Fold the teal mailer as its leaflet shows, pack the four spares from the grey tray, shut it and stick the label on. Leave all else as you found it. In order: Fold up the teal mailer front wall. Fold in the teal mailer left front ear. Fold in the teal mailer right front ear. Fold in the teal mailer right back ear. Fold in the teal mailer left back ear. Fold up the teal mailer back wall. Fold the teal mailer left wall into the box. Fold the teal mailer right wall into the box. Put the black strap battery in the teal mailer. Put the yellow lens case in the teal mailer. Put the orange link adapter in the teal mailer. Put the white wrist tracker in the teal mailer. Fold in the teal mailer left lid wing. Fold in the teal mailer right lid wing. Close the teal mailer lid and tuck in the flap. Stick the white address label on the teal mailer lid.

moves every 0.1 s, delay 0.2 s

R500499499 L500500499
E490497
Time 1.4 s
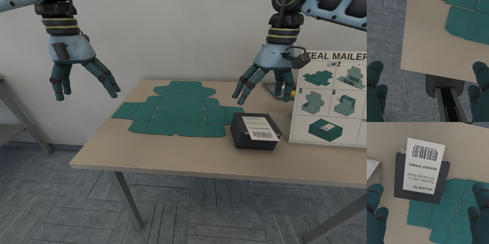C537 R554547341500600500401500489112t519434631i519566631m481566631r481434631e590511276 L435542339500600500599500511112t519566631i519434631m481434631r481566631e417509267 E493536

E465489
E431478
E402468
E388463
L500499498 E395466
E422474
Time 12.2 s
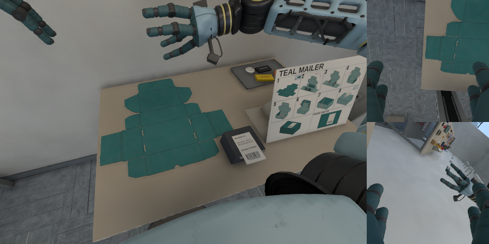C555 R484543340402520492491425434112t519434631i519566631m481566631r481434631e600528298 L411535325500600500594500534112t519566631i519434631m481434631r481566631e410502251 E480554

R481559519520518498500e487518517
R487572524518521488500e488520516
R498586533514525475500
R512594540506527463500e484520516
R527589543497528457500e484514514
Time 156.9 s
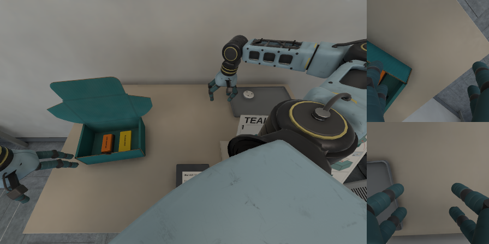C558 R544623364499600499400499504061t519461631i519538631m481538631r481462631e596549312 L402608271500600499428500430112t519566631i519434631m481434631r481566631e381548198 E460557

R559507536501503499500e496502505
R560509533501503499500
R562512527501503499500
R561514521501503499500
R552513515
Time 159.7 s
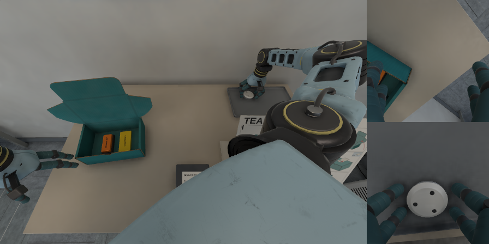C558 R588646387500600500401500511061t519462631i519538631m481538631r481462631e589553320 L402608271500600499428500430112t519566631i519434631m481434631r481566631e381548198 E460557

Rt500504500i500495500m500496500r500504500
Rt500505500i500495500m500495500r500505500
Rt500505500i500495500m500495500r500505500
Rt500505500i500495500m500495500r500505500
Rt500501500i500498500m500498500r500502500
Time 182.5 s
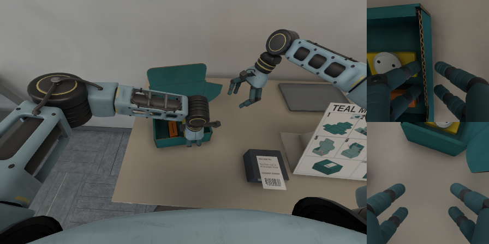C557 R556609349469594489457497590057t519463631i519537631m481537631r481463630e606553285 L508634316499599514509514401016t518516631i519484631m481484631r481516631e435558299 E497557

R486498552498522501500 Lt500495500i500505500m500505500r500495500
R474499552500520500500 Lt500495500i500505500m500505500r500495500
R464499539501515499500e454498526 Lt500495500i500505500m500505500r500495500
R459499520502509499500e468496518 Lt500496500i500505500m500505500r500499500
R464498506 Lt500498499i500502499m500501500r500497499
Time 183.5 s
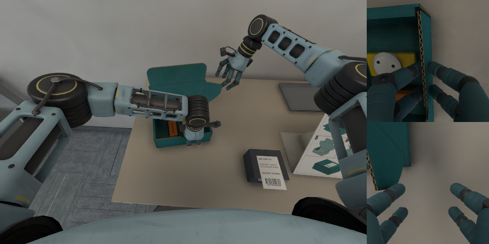C557 R542608372463593497491500600057t519463631i519537631m481537631r481463630e585553300 L508634316499599514509514401000t518505630i519492631m481494631r481507631e435558298 E497557

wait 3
R498499498
L498498500
hold
R499499498
L499499499
hold
R498499498 Lt500484491i500527483m500524484r500474484
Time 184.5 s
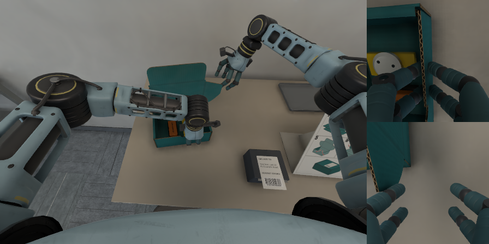C557 R542608372463593497491500600057t519463631i519537631m481537631r481463630e585553300 L507634317499599514509514401000t518505630i519492631m481494630r481507631e435558298 E497557

R491499499500497500500 L500501499t500482490i500529481m500527482r500472482
R484499499500495500500 L500503499
R484500494500495500500 Li500530480r500471481
R490500487t500500501r500500501 Lm500527482
R497500480
R500500475500500501500
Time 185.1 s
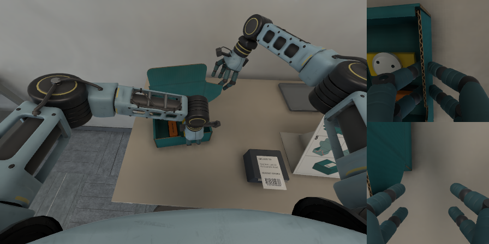C557 R538608371463593495487500599057t519463631i519537631m481537631r481463630e583553301 L508634317499599514509514401000t518505630i519492631m481494630r481507630e435558298 E497557

R498500471499500503500
R494501469499500507500t500499500
R487502470498499512500 L499502499
R481503472497499517500
R475504475496500520500t500498500
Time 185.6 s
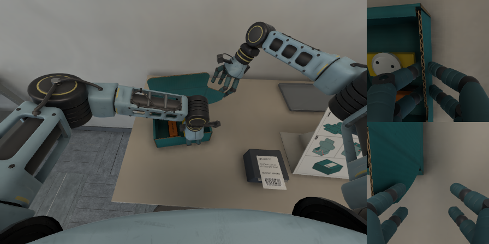C557 R536608361459591495486499599056t519464631i519537631m481537631r481463631e592554296 L508634317499599514509514401000t518505630i519492631m481494630r481507630e435558299 E497557

R470504479496500523500t500502500i500495500m500495500r500505500
R466504485496500524500t500503500e502519494
R466505490496500524500t501505500i500490500m500490500r500510500e496520498
R469504497496500523500t501505500i500495500m500495500r500505500
R473504501497501522500t501510500i500491500m500491500r500510500
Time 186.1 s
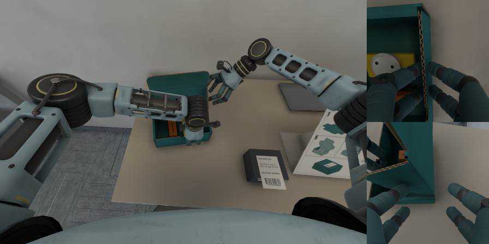C557 R525610353434575490486500599048t518469631i519533631m481533631r481467631e598561291 L507634317499599514509514401000t518505630i519492631m481494630r481507630e435558299 E497557

R478503504498501519500t500509500i500491500m500491500r500509499
R483503505498501514500t500502499i500494499m500493499r500507498
R488502505499500509500t500500499i500496499m500495499r500505498 L499500499
R492501505t500505499i500492498m500491498r500509498 L499498499
R495500502500500502500
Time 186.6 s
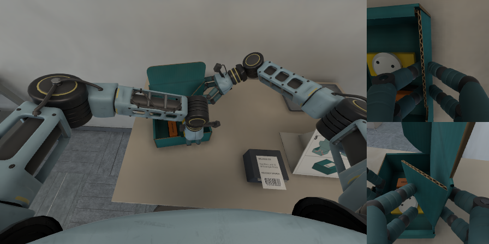C557 R515611353417554488486501599028t519478630i519522630m481522631r481479630e594569291 L508634317499599514509514401000t518505630i519492631m481494630r481507630e435558299 E497557

Rm500495499
R498499499t500505499i500494499m500495499r500505499 L499498498
Rt500506499i500493499m500494499r500505499 Lt500487493i500524486m500521487r500478487
Rt500507498i500492498m500493498r500506498 Lt500495498i500509496m500508496r500492496
Rt500508498i500492498m500492498r500507498 Lt500501500i500499500m500499500r500501500
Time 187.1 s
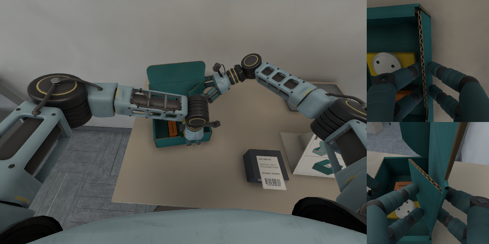C557 R514611354415551487486500599018t519482630i519516629m481515629r481488629e592571292 L507634317499599514509514401000t518505630i519492631m481494630r481507631e435558298 E497557

Rt500508497i500491497m500491497r500508497 Lt500503500i500497500m500497500r500503500
Rt500508498i500491497m500491497r500509497 Lt500505500i500495500m500495500r500505500
Rt500507498i500491497m500490496r500510496 Lt500515500i500486500m500485500r500514500
Ri500490496m500489495r500511495 Li500489500m500487500r500512500
Rt500507497i500489495m500488494r500512494 Lt500509500m500491500r500508500
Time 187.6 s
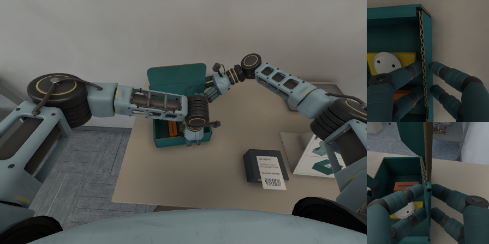C557 R514611354415551488486500599004t519489629i519509628m481510628r481492628e592571292 L508634316499599514509514401007t518510631i519488631m481489630r481512631e435558298 E497557

Rt500508497i500488495m500487494r500513494
Ri500487494m500486494r500514493
Rt500509496m500486493r500515492
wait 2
L499483499t500506500i500494500m500494500r500506500
L499467501501500500500
L498450506506500501500e495472502
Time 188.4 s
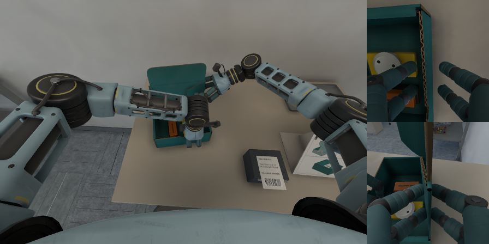C557 R514611354415551488486500599003t519490629i519509628m481509628r481493628e592571292 L508634316499599514509514401028t518522631i519478631m481478631r481522631e435558298 E497557

L497444512511499502500e497468502
L496441519516498502500e497462500
L496440523520498502500e499465499
L495441525522498503500e501466498
L495441526523498503500e501465496
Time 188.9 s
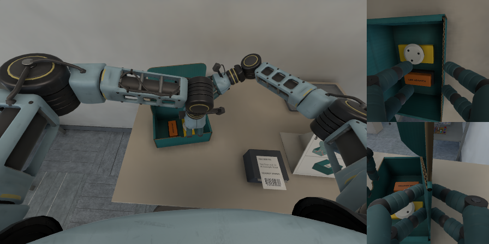C557 R514611354415551488486500599003t519490629i519509628m481509628r481493628e592571292 L507613321498596527510527404040t518528631i519472631m481472631r481528631e433548299 E497557

L495442526523498503500
L495442527522498503500
L495443529521498503500
L494446533518498503500
L493456540513499502500
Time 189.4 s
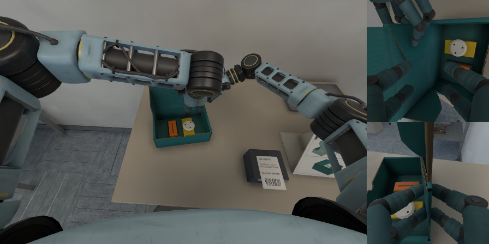C557 R514611354415551487486500599003t519490629i519509628m481509628r481493628e592571292 L505589334493583555510556418040t518528631i519472631m481472631r481528631e433534297 E497557

L492469546e501492498
L493498541e502502501
L494523528
L498528505500500500500
L501518485499500500500
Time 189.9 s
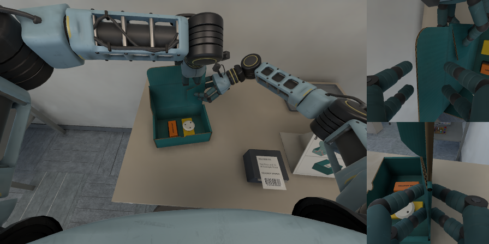C557 R514611354415551488486500599003t519490629i519509628m481509628r481493628e592571292 L503576351491575566510567426040t518528631i519472631m481472631r481528631e434528296 E497557

Rt500508497r500516491 L503507472497500499500
L503503469495500499500
Rt500511495i500485492m500483491r500518489 L503506469493500499500
Rt500513494i500483491m500480489r500520488 L503510470492500499500
Rt500516492i500481490m500477487r500522486 L503516471492500499500
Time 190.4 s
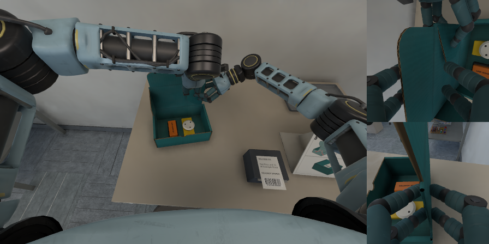C557 R514611354415551487485500599003t518488629i519508628m481510629r481494628e592571292 L503583345491577563511564424041t518528631i519471631m481471631r481528631e434531297 E497557

Ri500483491 L503520474492500499500i500503500m500502500
Ri500485491 L502526478491500499500i500506500m500504500e500509502
L501530484491500499500m500506500
L500532491492500499500i500508499m500507500
L499531496494500499500i500508499m500507500
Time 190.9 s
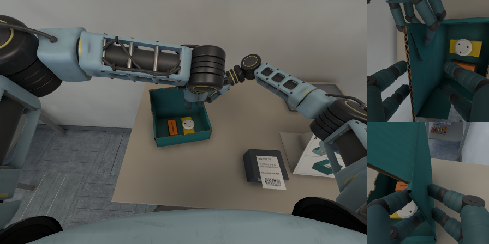C557 R514612354415551487485499599002t518487630i519506628m481510629r481495627e592571292 L505589335492583555511556418044t518528631i519468632m481468631r481528631e434533298 E497557

L499522498i500507499
Li500507499m500506500
hold
Li500501500m500507499
Li500497500
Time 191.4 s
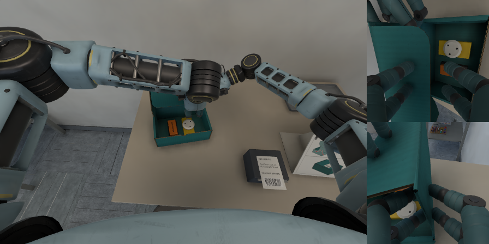C557 R514611354415551488485500599002t518488629i519507628m481510629r481495627e592571292 L505598333493586550512551415036t518528631i519476631m481470632r481528631e434537298 E497557

Li500496501
R500499497503500500500t500508497i500491496m500487495r500511494 Lm500506499
R501499495508499501500t500499500i500499500m500501500r500499500
R504499493511499500500t500498500i500502500m500502500r500498500 Li500498500
R507499491509499496500t500496500i500503500m500504500r500496500
R512499491506500490500t500499500i500500499m500500499r500500499 Lm500502500
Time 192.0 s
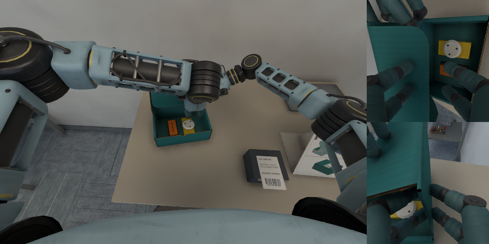C557 R514611354415551489485497599004t518488629i519508629m481511629r481493628e593571291 L505598332493586550512550414038t518528631i519473631m481474631r481528631e434537298 E497557

R518498492503501485500t500498500i500499499m500501500r500498500 Li500498500m500500501
R523497495503502481500t500488501i500511500m500512501r500485502 Lm500498501
R526496498503502479500t501475501i500524500m500524501r500475503e511476499 Lm500497501
R522495499504500480500t501484500i500517499m500516500r500484502 L499502499m500496500
R513495499506496484500t500494500i500511500m500509500r500488501 L500504496500499500500i500500501m500497500
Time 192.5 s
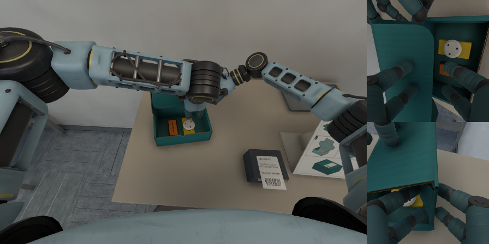C557 R520611352423563494484490598021t518480630i519518630m481519630r481488628e599567288 L505598332493586550512550414040t518528631i519472631m481477631r481528631e434537298 E497557

R504495497507491487500i500502500m500501500 L500506494i500501500m500497500
R499496496508488489500i500500501r500495501 L501507492500498500500
R497496494510488491500t500501500 L501509490m500499500
R496498491513488493500r500498500 L502511486i500503500
R497501488517489495500i500499500 L502514482i500504500
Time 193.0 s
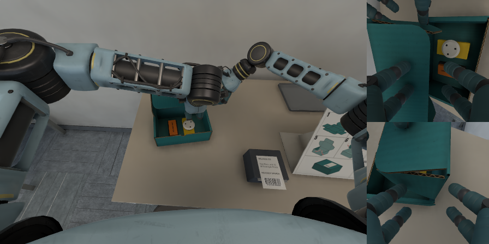C557 R526610351439579496475486596052t518466631i519534631m481534631r481468631e601560289 L506600331492586550513551415042t518528631i519470631m481472631r481528631e435538299 E497557

R498504486520489496500 L503517480499500500500
R499506486521490497500t500501500m500499500r500501500 L502519479i500505500
R499507486521490497500 L502521480
R499507486519490497500t500502500i500496500m500496500r500504500 L502523480
R499508486515489494500t500507499i500489498m500490498r500510498 L502526481e509510501
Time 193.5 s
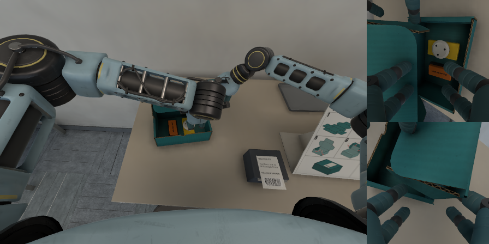C557 R525611347446584507459466585052t518466631i519534631m481534631r481466631e605559286 L507605324492586550514551415040t518528631i519472631m481472631r481528631e437541299 E497557

R499509487511489491500t500511499i500482497m500483497r500517497 L502528482
R500510488508490488500t500511498i500481496m500483496r500517496e498496503 L501529484
R500510488503491485500t500498501i500500501m500504501r500496501e493494509 L501529486i500499500
R500508489499494482500 L501529488i500497500
R499507490494496480500t500495502m500510503 L501528491i500496500m500498501
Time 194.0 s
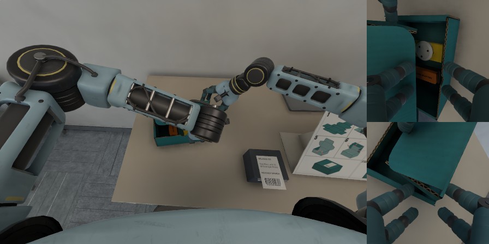C557 R525614343452586517444454569033t518477630i519526630m481519629r481481629e608559282 L508616317492586550514550415036t518528631i519476631m481473630r481528631e440545300 E497557

R499505492492499479500t500499500i500502501 L500526493i500496500
R498505493490501479500i500501501 L499521496i500496501m500498501
R498505492489503479500 L499513497
R499506492490503481500t500499500 L499506497i500496501
R499508492493502485500 L500500495
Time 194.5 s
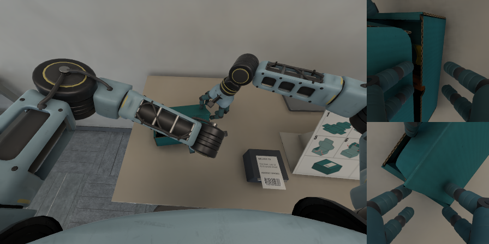C557 R526618339475596509431476568041t518472631i519529631m481528631r481472631e601557290 L509627313492586550514550415038t518528631i519474631m481472631r481528631e443551299 E497557

R500510492495502489500i500501500m500501500r500499500 L500496490m500498500
R500512492495503491500t500499500i500499500 L500492484i500495501
R500514492495504491500t500498501i500501500m500502500r500497501 L494483482t500489500i500511500m500512500r500488500
R500514493496504492500t500498501m500502500 L485472484i500512500m500512500e485483502
R500513493498504494500t500498500m500502500r500498500 L472467492497499499500t500488500i500513500m500513500r500488500e468477500
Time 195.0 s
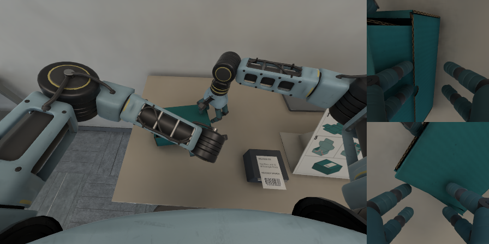C557 R526621336495600499430497572044t518471631i519532632m481529631r481471631e593556296 L509628310492587550514550415041t518528631i519471631m481471631r481528631e444552299 E497557

R500511494 L458470503492497499500t500498500i500505499m500505499r500496499
R502500495501502499500t500506500i500488500m500495500r500508500 L447478513488496498500t500491497i500515494m500515494r500485494
R505481497503502501500t500511500m500490500r500511500 L440485520486495497500t500498500i500505499m500505499r500496499
R511469499507503504500t500505500i500489500m500495500r500505500 L437489523485495497500t500490496i500515494m500514494r500486494
R518469499511504508500t500505500m500494500r500505500 L437490524484495497500t500499502i500498503m500498503r500502503
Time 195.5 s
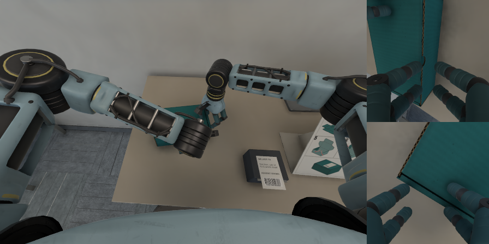C557 R527626334502600496434505575045t518470631i519531632m481530631r481470631e590558297 L497617308492590544516544412012t518515630i519487630m481487630r481513630e430546299 E497557

R523477498515505512500t500503499i500495498m500496499r500504499 L440490523485495497500t500496499i500505499m500505499r500495499e441494471
R526485497517505514500t500508498i500490497m500489497r500511497e544494462 L445491521486495497500t500502502i500494503m500496503r500504503
R526488497518505514500t500501500i500499500m500498500r500501500 L457493516489496498500i500496502
R525490497517505514500i500502501 L474495510
R520492497514504511500 L488498504497499500500
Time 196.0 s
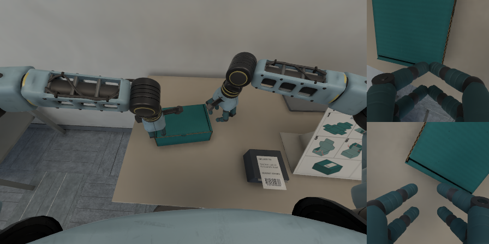C557 R534615334491599512439485578021t518481631i519518630m481519630r481481630e604554287 L472613318495597523524523406000t518509630i519493629m481493630r481507629e403543288 E497557

Lm500499500
R505497498504501503500
hold
hold
hold
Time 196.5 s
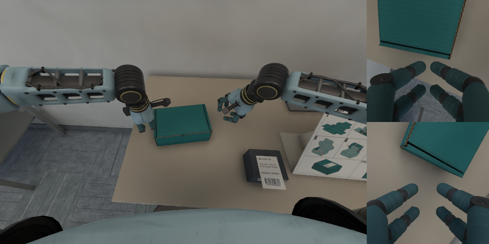C557 R541612334479593530447463576023t518480631i519519631m481519631r481480631e615553274 L466612321496598517526517405005t518511631i519490631m481489631r481511631e397543285 E497557

L500500498
hold
R501500499
L500501498
hold
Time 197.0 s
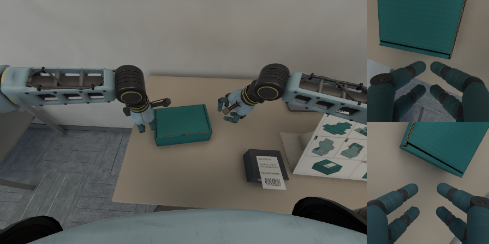C557 R541612333478593530447463576023t518480631i519519631m481519631r481480631e615553273 L466612320495598517526517405005t518511631i519490631m481489631r481511631e398543285 E497557

hold
hold
hold
B497502493
B492506480
L500499498 B486512464
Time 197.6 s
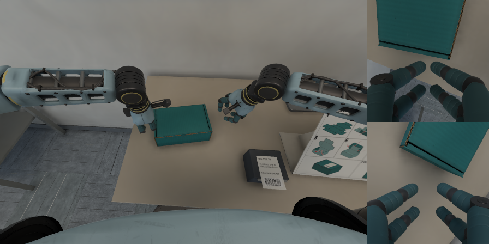C557 R541612333478593530447463576023t518480631i519519631m481519631r481480631e616553273 L466613320495598517526517405005t518511631i519490631m481489631r481511631e398543285 E497557

R499498497 B482516451
B478520440
B475523431
B472525426
B472526423
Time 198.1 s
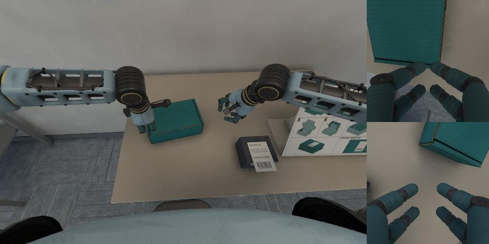C557 R541612333478593530447463576023t518480631i519520631m481519631r481480631e615553273 L466612320495598517526518405005t518511631i519490631m481489631r481511631e398543285 E497557

B472525424
B474524428
B476521436
B480518445
B484514457
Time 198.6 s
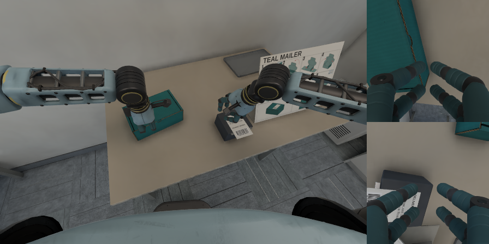C557 R541612334478593530447463576023t518480631i519520631m481519631r481480631e615553274 L466612320495598517526517405005t518511631i519490631m481489631r481511631e398543286 E497557

B490510471
B495504486
hold
hold
hold
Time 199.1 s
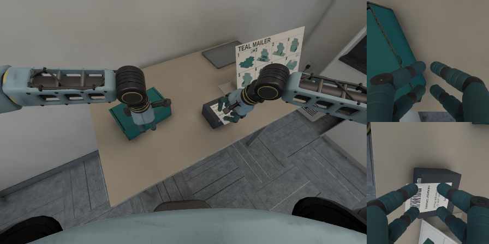C557 R541612334478593531447463576023t518480631i519520631m481519631r481480631e616553274 L466613321495598517526518405005t518511631i519490631m481489631r481511631e398543286 E497557

hold
hold
hold
hold
hold
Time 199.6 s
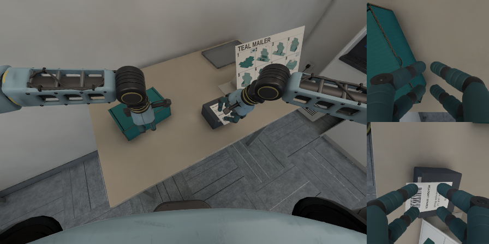C557 R541612333478593530447463576023t518480631i519520631m481519631r481480631e616553273 L466613320495598517526517405005t518511631i519490631m481489631r481511631e398543286 E497557

R506502496506502503500 L482500510498500499500
R511505493512503507500 L464499520496500499500
R515507490517504510500 L449499529495499499500
R516507490519505511500 L444499531495499499500
R516508490519505511500 L443499532495499499500
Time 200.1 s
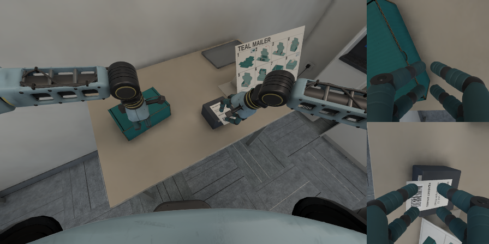C557 R543613333475589538450455574023t518480631i519520631m481519631r481480631e618553269 L459613324496599514526514405005t518511631i519490631m481489631r481511631e395543283 E497557

R517508490519505511500 L444499533495500498500e489502489
R517508490519505511500 L444499533494500498500e494501494
R517508490519505511500 L444500533495499499500e497501497
R516509490519504511500 L444499533495499499500e502502503
R514510491519503511500 L447499531495499499500
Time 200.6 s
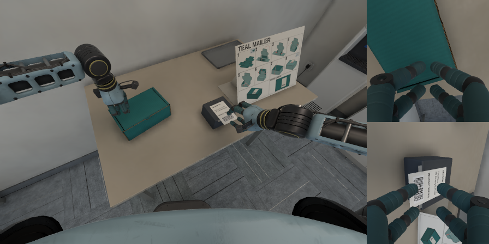C557 R550616330467571562465429561024t518480631i519520631m481520631r481480631e624553251 L437613338499600505527505404005t518511631i519490631m481489631r481511631e389545277 E497557

R511513491519502510500 L462499522
R507515493519501510500
R504517494519500510500
R501516495518499510500
R499510495514499508500
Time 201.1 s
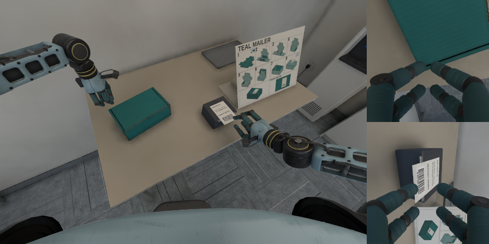C557 R556621327461546580479411541024t518480631i519520631m481520631r481480631e626552243 L420612348501600500528499404005t518511631i519490631m481489631r481511631e390546278 E497557

hold
R498500498
hold
hold
hold
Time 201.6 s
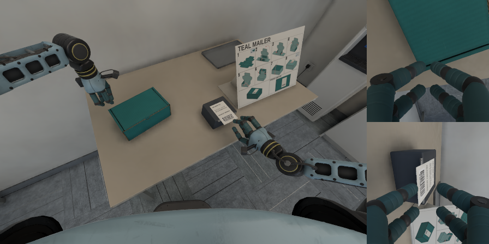C557 R555624326458531585486405528024t518480631i519520631m481520631r481480631e625555247 L420612348500600500528500404005t518511631i519490631m481489631r481511631e390546278 E497557

hold
hold
R499499500 L499499500
hold
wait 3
R500509502505499502500
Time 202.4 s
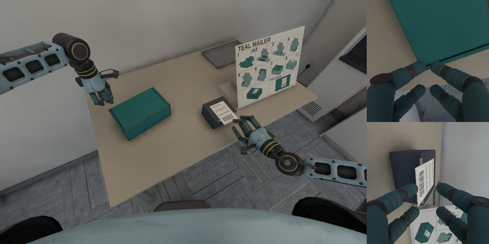C557 R555624327458531585486405528024t518480631i519520631m481520631r481480631e625556248 L420612348500600500528500404005t518511631i519490631m481489631r481511631e390546278 E497557

R499518505509499505500
R495524512512499507500
R491522518512498507500
R488515520
R488507519
R492501513
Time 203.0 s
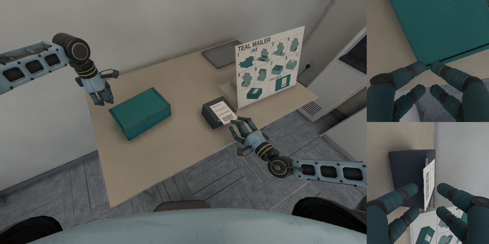C557 R554630330455518587492402516024t518480631i519520631m481520631r481480631e622563257 L420612348500600500528500404005t518511631i519490631m481489631r481511631e390546278 E497557

hold
hold
Rt500505500i500495500m500495500r500505500
hold
Rt500505500i500495500m500495500r500505500
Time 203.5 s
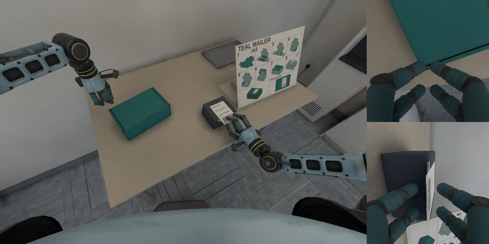C557 R551632336454514587494401513024t518480631i519520631m481520631r481480631e619566262 L420612348500600500528500404005t518511631i519490631m481489631r481511631e390545278 E497557

Rt500505500i500495500m500495500r500505500
Rt500505500i500495500m500495500r500505500
R500500499501500500500t500505500i500495500m500495500r500505500
Rt500505500i500494500m500495500r500505500
Rt500505500i500495500m500495500r500505500
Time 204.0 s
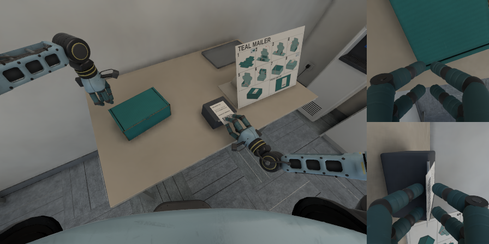C557 R551632336454515587493401513008t518488631i519512631m481512631r481487631e619566262 L420612348500600500528500404005t518511631i519490631m481489631r481511631e390546278 E497557

R499499499t500505500i500495500m500495500r500505500
Rt500501499i500498499m500499499r500501499
Rt500504497i500492496m500493496r500506497
Rt500508496i500487493m500487494r500512494
Rt500510495i500484491m500484492r500515492
